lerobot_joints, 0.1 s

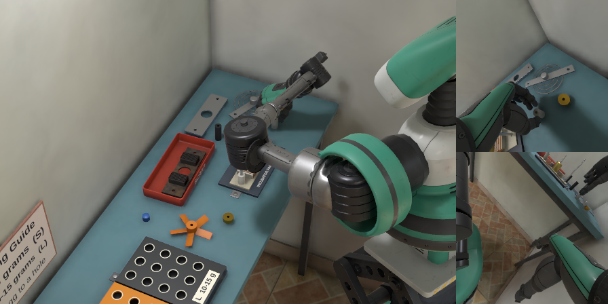R joints -41 43 3 136 43 -45 -24, 262 -200 693, 0 0 -100, 70 71 0, 96, tips 15 -12 123, 21 106 124, 4 106 125, -12 107 122, -28 104 102. L joints 84 14 -89 86 40 -95 101, 562 2 840, 0 1 -100, -87 -50 0, 20, tips 15 -29 125, 23 -64 126, 7 -64 126, -10 -40 66, -22 -39 60. Torso joints 216. Base. Camera -554 938 2123, 59 -41 -70, -57 -82 0
{"right_j1.pos": -41.0, "right_j2.pos": 42.7, "right_j3.pos": 2.9, "right_j4.pos": 136.0, "right_j5.pos": 43.0, "right_j6.pos": -44.9, "right_j7.pos": -24.2, "right_grip.pos": 100, "right_thumb_x.pos": 15.0, "right_thumb_y.pos": -12.0, "right_thumb_z.pos": 123.1, "right_index_x.pos": 21.1, "right_index_y.pos": 105.7, "right_index_z.pos": 124.2, "right_middle_x.pos": 4.0, "right_middle_y.pos": 106.3, "right_middle_z.pos": 125.3, "right_ring_x.pos": -12.5, "right_ring_y.pos": 106.7, "right_ring_z.pos": 121.6, "right_little_x.pos": -28.1, "right_little_y.pos": 104.4, "right_little_z.pos": 102.2, "left_j1.pos": 84.5, "left_j2.pos": 14.2, "left_j3.pos": -88.5, "left_j4.pos": 86.2, "left_j5.pos": 39.8, "left_j6.pos": -95.2, "left_j7.pos": 101.4, "left_grip.pos": 20, "left_thumb_x.pos": 15.1, "left_thumb_y.pos": -29.4, "left_thumb_z.pos": 124.5, "left_index_x.pos": 23.4, "left_index_y.pos": -63.9, "left_index_z.pos": 125.8, "left_middle_x.pos": 6.6, "left_middle_y.pos": -64.3, "left_middle_z.pos": 125.5, "left_ring_x.pos": -10.1, "left_ring_y.pos": -40.4, "left_ring_z.pos": 65.7, "left_little_x.pos": -21.7, "left_little_y.pos": -39.1, "left_little_z.pos": 59.6, "t1.pos": 216.1, "forward.pos": 0.0, "left.pos": 0.0, "turn_left.pos": 0.0}

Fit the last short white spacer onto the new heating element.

{"right_j1.pos": -41.1, "right_j2.pos": 42.7, "right_j3.pos": 3.0, "right_j4.pos": 136.1, "right_j5.pos": 43.0, "right_j6.pos": -44.9, "right_j7.pos": -24.2, "right_grip.pos": 100, "right_thumb_x.pos": 14.9, "right_thumb_y.pos": -12.0, "right_thumb_z.pos": 123.1, "right_index_x.pos": 21.1, "right_index_y.pos": 105.6, "right_index_z.pos": 124.2, "right_middle_x.pos": 3.9, "right_middle_y.pos": 106.3, "right_middle_z.pos": 125.3, "right_ring_x.pos": -12.6, "right_ring_y.pos": 106.7, "right_ring_z.pos": 121.6, "right_little_x.pos": -28.2, "right_little_y.pos": 104.3, "right_little_z.pos": 102.2, "left_j1.pos": 84.6, "left_j2.pos": 14.3, "left_j3.pos": -89.9, "left_j4.pos": 86.1, "left_j5.pos": 40.1, "left_j6.pos": -94.2, "left_j7.pos": 102.3, "left_grip.pos": 10, "left_thumb_x.pos": 15.1, "left_thumb_y.pos": -34.6, "left_thumb_z.pos": 124.5, "left_index_x.pos": 23.5, "left_index_y.pos": -57.2, "left_index_z.pos": 125.8, "left_middle_x.pos": 6.6, "left_middle_y.pos": -58.3, "left_middle_z.pos": 125.6, "left_ring_x.pos": -10.2, "left_ring_y.pos": -40.4, "left_ring_z.pos": 65.3, "left_little_x.pos": -21.5, "left_little_y.pos": -39.1, "left_little_z.pos": 59.7, "t1.pos": 215.7, "forward.pos": 0.1, "left.pos": -0.1, "turn_left.pos": 0.0}
